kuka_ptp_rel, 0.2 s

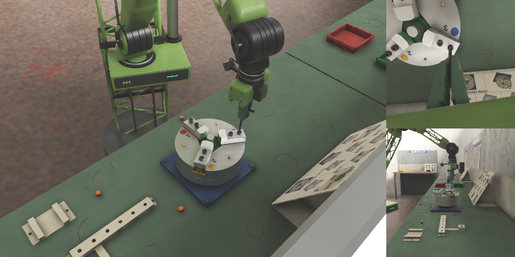R joints -16 26 96 0 57 160, 789 210 197, 0 0 -100, -58 81 0, 5. Torso joints 567. Base. Camera 1393 -103 838, -67 19 -72, 25 97 2

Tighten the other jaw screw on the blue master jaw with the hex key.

PTP_REL {A1 0.01, A2 -0.14, A3 0.18, A4 0.14, A5 -0.14, A6 -17.55}
GRIP(0.0)
